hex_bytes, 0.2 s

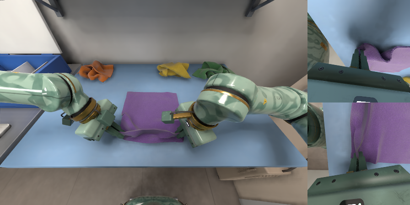R 89 342 145, -18 98 9, -32 -15 94, 3. L -114 341 144, 46 88 -9, 21 -1 98, 3. Base. Head 0 50. Camera 1166, 0 77 64, 100 0 0

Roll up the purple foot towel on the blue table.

7FA8147FD800800800FC5804812800800800800FFF800800800800800
